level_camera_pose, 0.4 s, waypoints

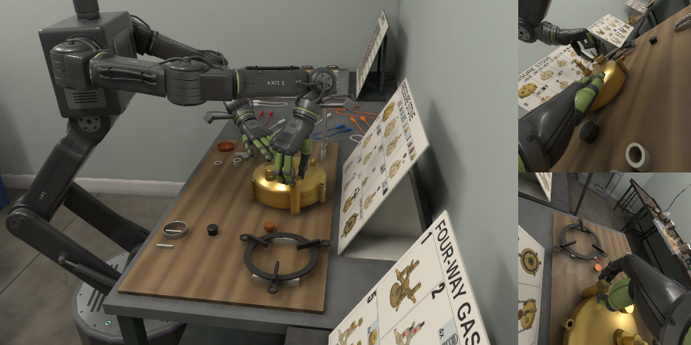R 56 491 904, 1 100 0, -72 0 -69, 23, tips 16 28 124, 24 66 125, 6 66 125, -10 43 56, -22 42 51. L -28 572 1128, 18 92 -35, -42 39 82, 30, tips 55 -104 74, 27 -144 97, 5 -154 101, -18 -145 97, -40 -123 85. Base. Camera 601, -3 46 89, 100 5 0
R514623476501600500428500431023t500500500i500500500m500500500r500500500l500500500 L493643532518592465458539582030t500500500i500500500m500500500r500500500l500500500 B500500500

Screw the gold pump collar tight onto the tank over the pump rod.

R514623476500600500450500414030t500496500i500504500m500504500l501499501 L492647533515595471456532584015i500501501m500529523r500501501
